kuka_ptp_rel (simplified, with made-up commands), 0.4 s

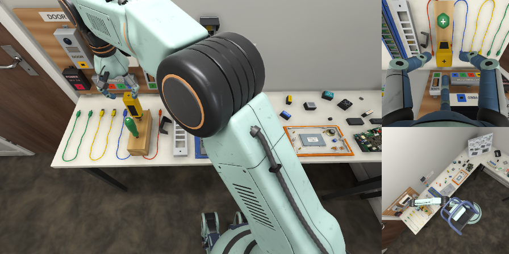R joints -44 39 54 -6 80 -15, 446 428 259, 0 1 -100, 49 87 1, 62, tips 0 -39 146, 34 20 146, -34 19 146. Torso joints 249. Base. Camera 42 209 682, 52 -1 -85, -1 -100 0

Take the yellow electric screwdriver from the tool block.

PTP_REL {A1 0.86, A2 0.85, A3 3.84, A4 -0.01, A5 -4.75, A6 -0.34}
GRIP(62.6)
